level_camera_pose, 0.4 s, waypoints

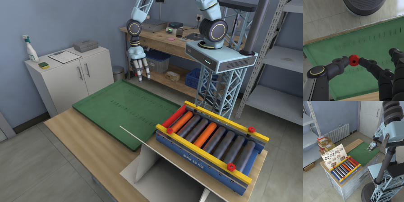R -97 531 1021, 2 100 -4, 53 -4 -84, 21, tips 0 -22 175, 30 95 176, 0 22 177, -30 95 176. Base. Camera 715, 0 60 80, 100 0 0
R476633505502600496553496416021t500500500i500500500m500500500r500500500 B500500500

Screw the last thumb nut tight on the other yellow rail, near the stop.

R498633488505600498592495461006t500526488m500459479
